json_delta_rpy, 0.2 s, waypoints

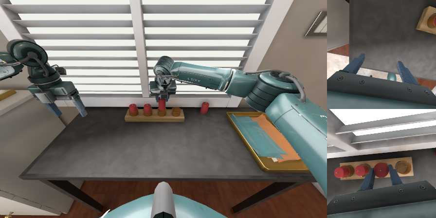R 590 7 127, 44 5 -90, 12 -99 1, 38. L 436 357 165, 1 -1 -100, -1 -100 1, 90. Base. Head 0 38. Camera 116 0 435, 79 0 -62, 0 -100 0

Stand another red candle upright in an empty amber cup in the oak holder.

{"right": {"position": {"x": 0.0, "y": 0.0, "z": -4.0}, "grip": 0.32}, "left": {"position": {"x": 0.2, "y": -0.1, "z": 0.0}}, "base": {"forward": 0.0, "left": -0.2, "turn_left": 0.0}, "head": {"pan": -0.2, "tilt": 0.1}}
